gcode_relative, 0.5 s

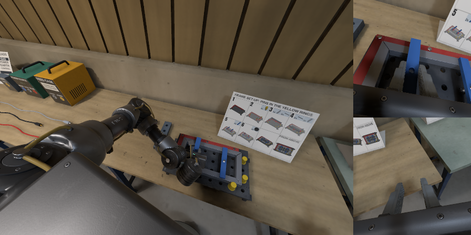R 365 -500 184, 79 0 -61, 0 -100 0, 34. L 484 133 119, 81 16 -57, 20 -98 0, 25. Base. Camera 121 40 729, 61 35 -72, 50 -87 0

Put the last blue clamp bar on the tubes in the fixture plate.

T2 G91 G1 X-1.1 Y0.3 Z-11.2 A0.2 B-0.3 C-0.5 S0.0
